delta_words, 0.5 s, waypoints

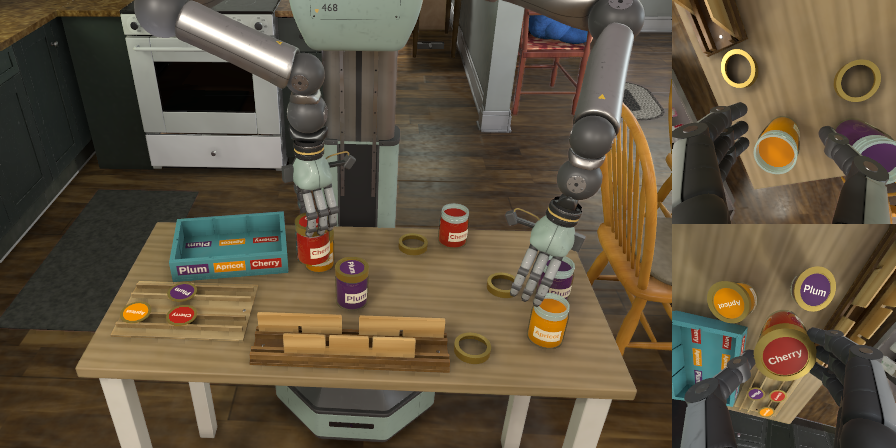R -60 702 1089, 0 100 -4, 44 -3 -90, 64, tips 0 -40 145, 23 34 146, 0 42 147, -23 36 147. L 377 782 970, -23 97 -5, 44 15 89, 82, tips 0 51 145, 23 -49 147, 0 -49 147, -23 -49 147. Base. Camera 1703, -1 55 84, 100 2 0

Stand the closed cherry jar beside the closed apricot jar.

R left 35 down 89 near 5 cw 11 close 15t500537488i500481496m500475496r500480496 L right 35 up 14 near 30 tipaway 3 cw 8 tipright 13 open 1t500500500i500500500m500500500r500500500 B500500500
